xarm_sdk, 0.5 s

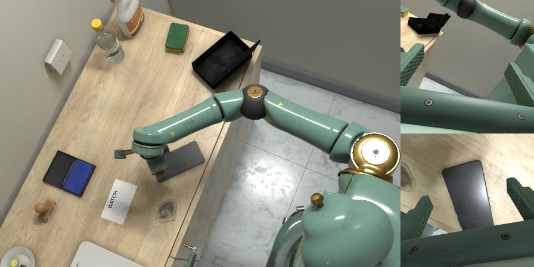R 628 -87 97, 9 4 -99, 72 -70 4, 101. L 343 115 285, 9 -99 -7, -96 -10 27, 110. Camera 282 90 1313, 20 -24 -95, -92 -38 -10
right.set_servo_cartesian([628.4, -86.7, 97.1, 177.9, -5.5, 46.0])
right.set_gripper_position(780)
left.set_servo_cartesian([343.4, 115.0, 285.1, 104.1, -73.6, -8.4])
left.set_gripper_position(850)

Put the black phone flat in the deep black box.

right.set_servo_cartesian([650.3, -67.0, 66.6, 179.9, -0.7, 46.1])
left.set_servo_cartesian([343.3, 115.3, 285.1, 104.0, -73.6, -8.3])
